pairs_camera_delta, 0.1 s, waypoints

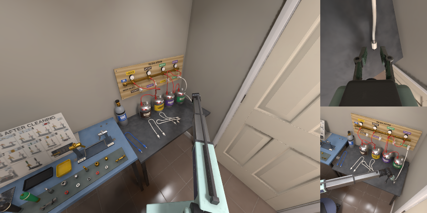R 430 10 1295, 27 51 82, 90 -42 -3, 36. Head -4 38. Camera 865, 0 -79 -62

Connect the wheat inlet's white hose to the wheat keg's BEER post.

position x=+9 y=+15 z=+26 rotation rx=-0.5 ry=-0.4 rz=+0.0 | head pan=-0.2 tilt=+0.0
